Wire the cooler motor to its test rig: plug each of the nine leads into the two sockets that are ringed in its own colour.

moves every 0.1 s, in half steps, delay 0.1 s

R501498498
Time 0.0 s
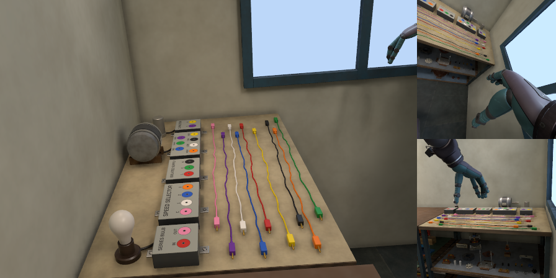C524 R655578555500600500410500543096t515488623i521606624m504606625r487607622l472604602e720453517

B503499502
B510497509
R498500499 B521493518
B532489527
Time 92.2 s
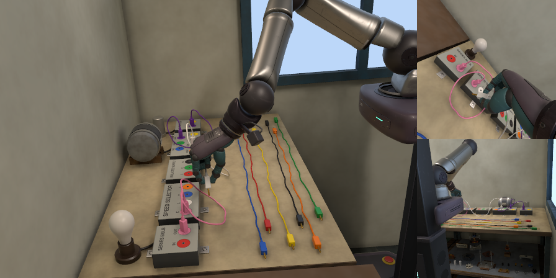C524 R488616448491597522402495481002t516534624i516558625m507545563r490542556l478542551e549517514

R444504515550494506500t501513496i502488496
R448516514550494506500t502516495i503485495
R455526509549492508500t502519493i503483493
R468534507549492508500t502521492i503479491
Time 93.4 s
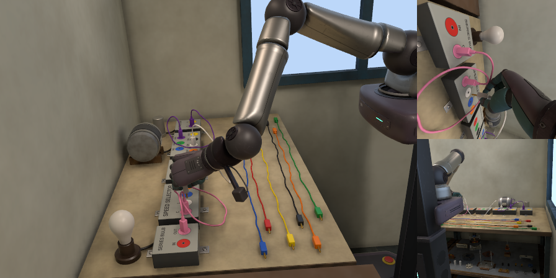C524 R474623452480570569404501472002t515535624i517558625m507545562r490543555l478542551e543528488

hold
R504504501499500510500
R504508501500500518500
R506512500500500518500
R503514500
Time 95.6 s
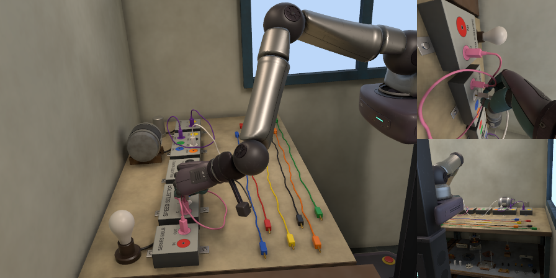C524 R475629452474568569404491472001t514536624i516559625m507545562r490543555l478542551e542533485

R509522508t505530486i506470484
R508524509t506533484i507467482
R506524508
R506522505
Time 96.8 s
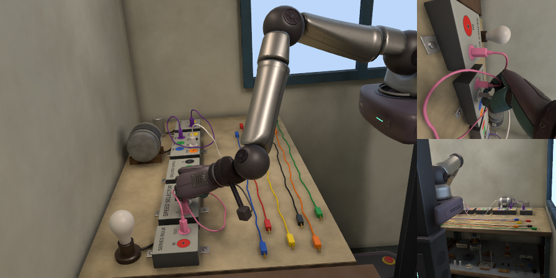C524 R475631452474568569404491472000t512537623i516559625m507545562r490543555l478542551e542534484

Rm500500501r500500501
Rt505523490i505475488m500500502r500499502l500499501
Rt503506498i501492497m499499504r500499504l501498505
Rt502493501i499504500m499499510r500498508l501497506
Rt502492501i499506500m500499506r500499505l501499507
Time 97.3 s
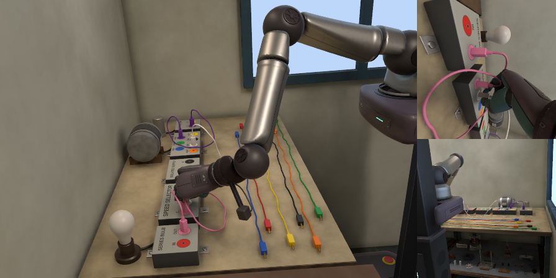C524 R475631452474568569405492472001t513536624i516559625m506544565r490542558l478540553e542534485

Rt502492501i499507500
Rm500500502r500500502
Rt501499500i500503500
Rt500501500r500500502l500500501
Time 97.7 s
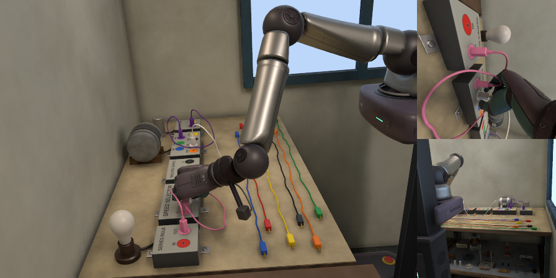C524 R475631452474568569404492472012t515528625i515567625m506543572r490541564l479539559e542534485

R504492498m500500502r500500502
R505484494m500500502
R509468487i500499500
R513452479497500500500
R521436473489502498500i500498500
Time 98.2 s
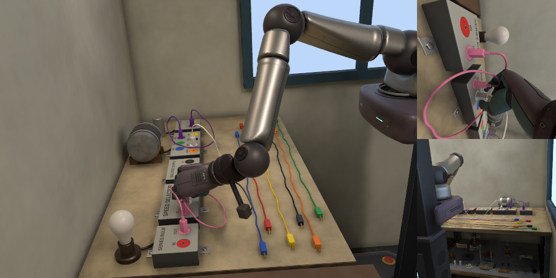C524 R475629451474568569404492472011t515529625i515567625m506543574r490541566l478539560e542533484

R528424471477502496500
R536422471467504492500e520438544
R545424470460504491500e521440555
R554434465455506490500
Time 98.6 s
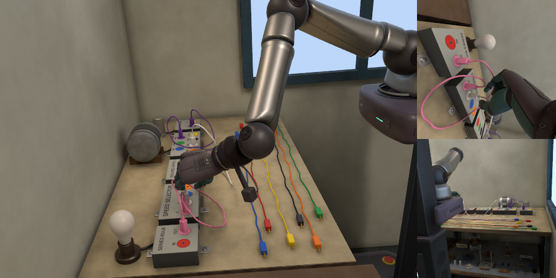C524 R479619446476575562404491473011t515529625i515566625m506543574r490541566l478539560e545524488

R563446464453506491500
R571462464451506489500
R578476465451506489500
R580492466451506489500
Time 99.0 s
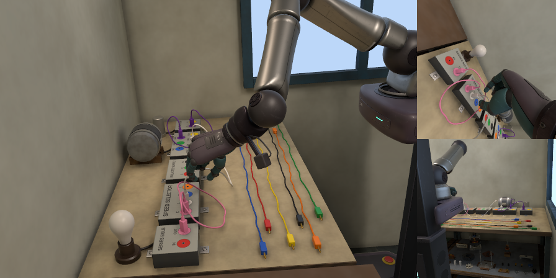C524 R487610441481588544403490478011t515529625i515566625m506543574r490541566l478539560e549516497

R580508466451506489500
R577522469451506489500e499510550
R576534471451506489500
R572544475451506489500
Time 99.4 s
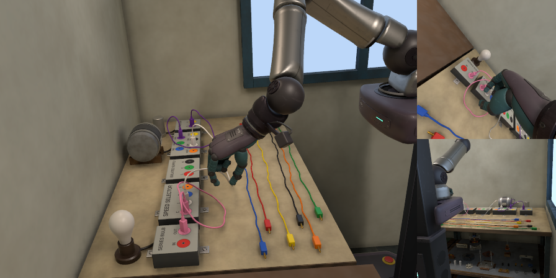C524 R502611433488598516402491485011t515529625i515565625m506543574r490541566l478539560e550513504

R566552475451506489500
R560562480451506489500
R553570482451504489500e471586557
R543572487451504489500e472604569
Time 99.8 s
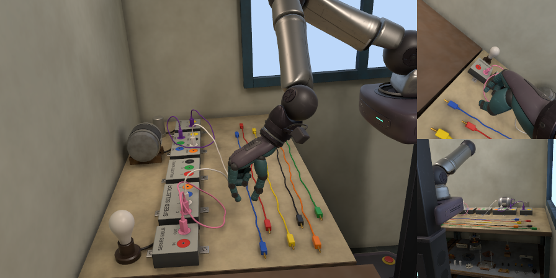C524 R513619428495599489401493490011t515529625i515565625m506543574r490541566l478539560e548519512

R533568492451506489500
R524556494455506490500
R517544499464504493500
R510528501476502495500
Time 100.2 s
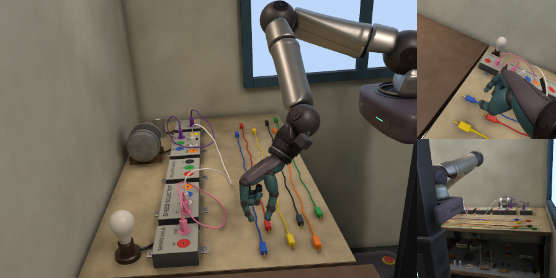C524 R519630425500593463400498494011t515529625i515565625m506543574r490541566l478539560e544536523

R506516502486502498500
hold
R502502501497500500500
hold
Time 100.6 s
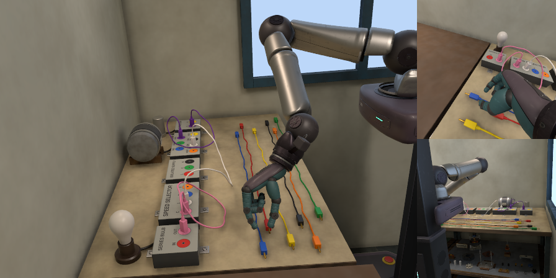C524 R520634424502588453400500496011t515529625i515565625m506543574r490541566l478539560e544545528

hold
hold
R499504492494500500500
R499510483487500499500
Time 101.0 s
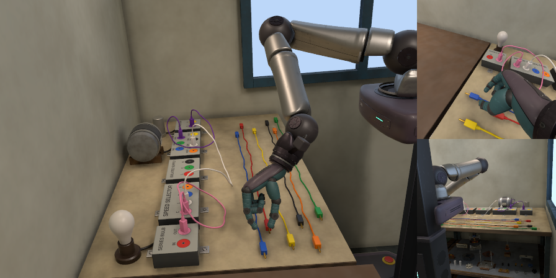C524 R520634424502588453400500495011t515529625i515565625m506543574r490541566l478539560e544545528

R497526473476500500500
R495538469467500498500
R497546476463500500500
R497544485464502498500
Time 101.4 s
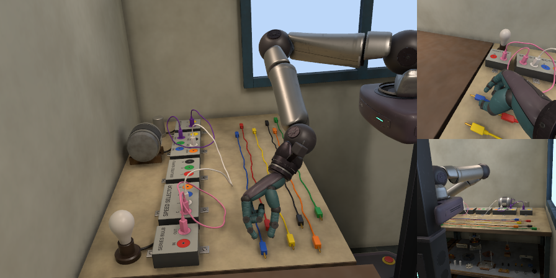C524 R519638419503581442400500495011t515529625i515565625m506543574r490541566l478539560e544555531

R501534493474502499500
R501520498484502500500
hold
R502504501
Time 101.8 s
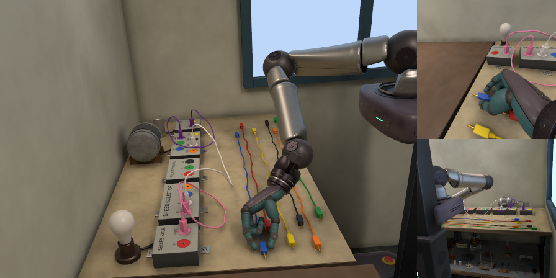C524 R519643418503573431400500496011t515529625i515565625m506543574r490541566l478539560e547571537

hold
hold
Rt499505500i500496500
Rt499505500
Rt499506500i500495500
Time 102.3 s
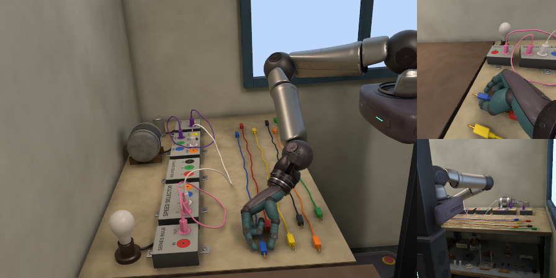C524 R519643418503572431400500496010t516529625i515565625m506543574r490541566l478539560e548573537

Rt499506499i500495500
Rt499507499i501495500
Rt499507499i501495500
Rt499507498i501494498
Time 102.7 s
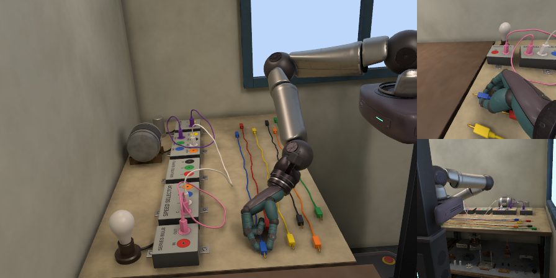C524 R519643418503572431400500496004t516533625i516560626m506543574r490541566l478539560e548573537

Rt501518493i503483493m500500497r500500498l501500498
Rt502528487i505474487r500500497
Rt502530486i505473486m500500497l501500497
R502498501t501522491i503480491m500500497r500500497l501500497
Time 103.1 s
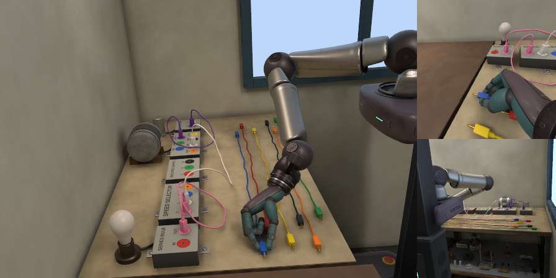C524 R519643418503572431400500496001t517535624i516558625m506544572r490541564l479539558e548573537

R502492501t500513496i502488496m500500497r500500497
R502482501502498501500m500500497l500500498e499486502
R498464506509498502500m500500497r500500497l500500498e489450491
R494446510519496503500i502487495m500500497l500500498e482406481
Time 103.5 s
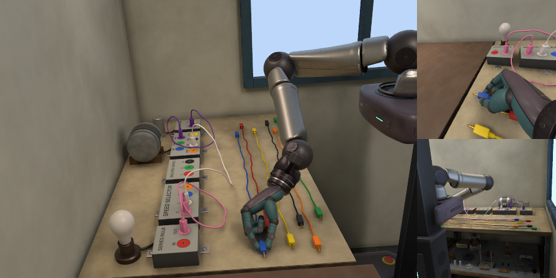C524 R519643418502572431400500496001t516535624i516559625m507544569r490541561l479539555e547572537

R487434521531496503500
R479428530542494507500m500500497r500501498l500501498
R473428540547494507500t501515495i502486495m500500497
R468432546549494508500t501514496i502488496r500501498l500501498
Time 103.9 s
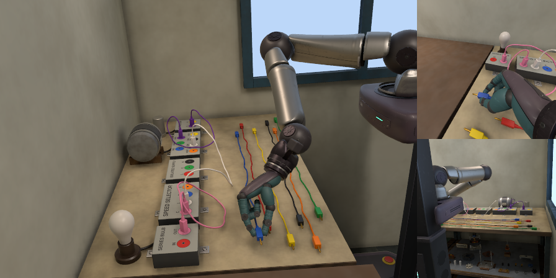C524 R516634421502581442400498494001t516535624i516558625m507544566r490541559l479540553e545553533

R463438552550494506500m500501498r499501498l500501499e526332433
R458444554552494508500t501516494i503485494l500501499e535354432
R454450556552494508500t501513495i502487495r499501499l500501499e538376432
R453454557552494508500t501516494i502484494r500501499e537398436
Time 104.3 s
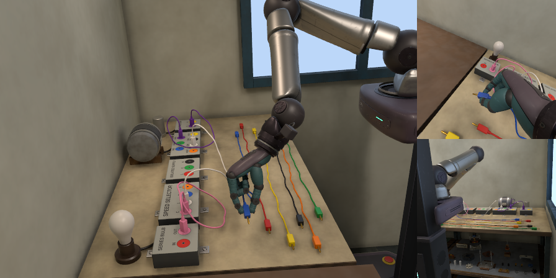C524 R510625430500594467401496490002t516535625i516559625m507545563r490542556l478541551e548525523

R450458557550494509500t501513496i502487495
R449464559549494508500r500501500
R447470558550494506500
R443476559552494508500
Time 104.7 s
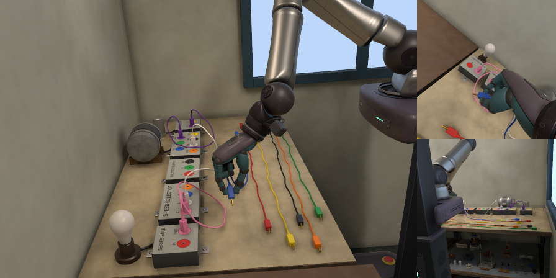C524 R502618440495600494401494485002t516535624i516558625m507545562r490543555l478542551e553510513

R440482557552494508500
R439488555552494508500t501515495i502486495
R437494554550494509500
R436502553550494509500t502515495
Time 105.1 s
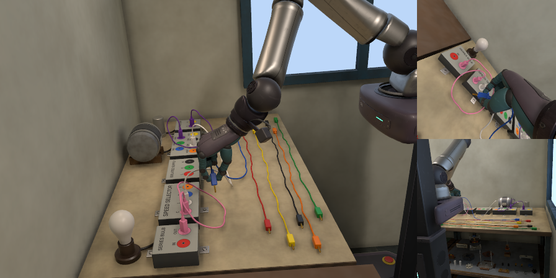C524 R492615450491597522402495480002t516535624i516558625m507545562r490543556l478542551e555507506

R437512548550494509500t502518494i503483494e473538458
R436522543552494508500t502521492i503481492
R446532532549494508500t502523490i504478490
R458536521546494508500t502527488i505474488
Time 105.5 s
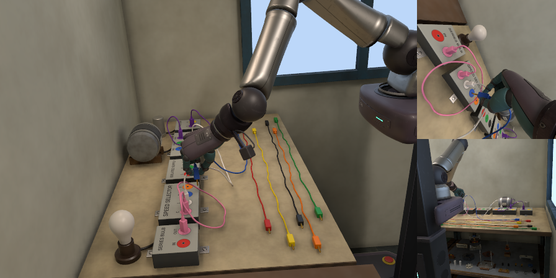C524 R481616459485586548403497475001t516535624i516559625m507545562r490543556l478542551e551512499

R474536512539494507500t502529487i505472487
R486530507532496506500t502526489i504475488
R496520505t501518494i502483493
R500510503t501513496i502487496
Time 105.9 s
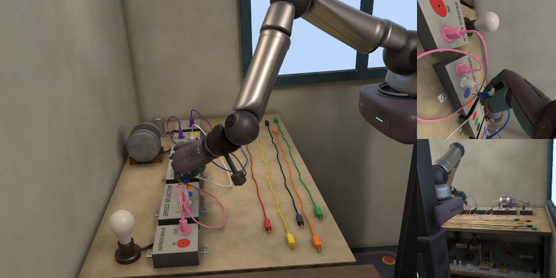C524 R474621462480572566404499472001t516536624i516558625m507545562r490543556l478542551e547520490

R500504503504500501500
hold
R502500501t501515495i502486495
hold
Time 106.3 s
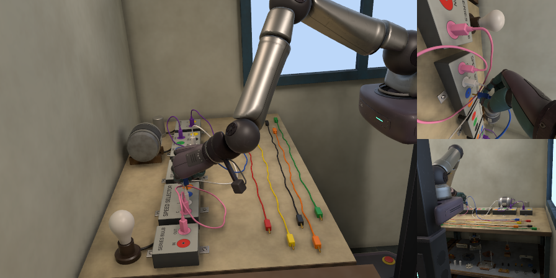C524 R474623462479569569404500472002t516535624i516559626m507545562r490543556l478542551e546522487

hold
hold
hold
R511502496499500504500
R518508489498500509500
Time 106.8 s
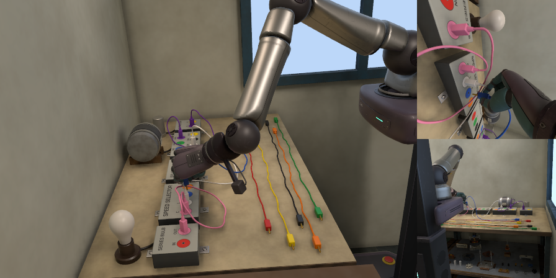C524 R474623462479569570404500472002t516535624i516559626m507545562r490543556l478542551e546522487

R522514487499500510500
R516516490499500510500t501516495i503484494
R506514500t501519493i503481492
R496508507t502522492i504478491
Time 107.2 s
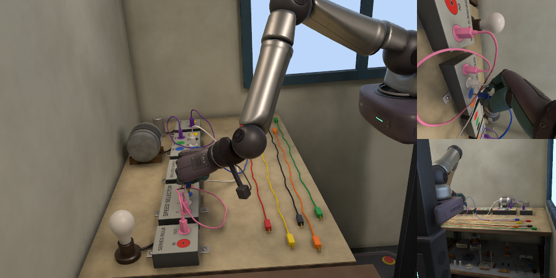C524 R476624461477568569404496472001t516535624i516559626m507545562r490543556l478542551e546522485

R491504511t502524490i505475489
R490502512t502527489i505473488
R492502512t503530487i506471486
hold
